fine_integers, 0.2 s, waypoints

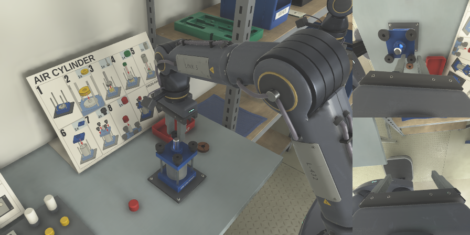R 329 -235 207, 0 0 -100, 0 -100 0, 110. L 530 164 137, 0 0 -100, 100 -10 0, 30. Base. Camera 141 588 650, 53 -58 -62, -74 -67 -1
32883,-23529,20653,31411,-1,-34,11000,53044,16367,13728,-23277,-21074,44,3038,0,0,0

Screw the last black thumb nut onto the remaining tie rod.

32914,-23529,20628,31411,0,-17,11000,53053,16381,13705,-16906,-26460,49,3038,-15,-3,1
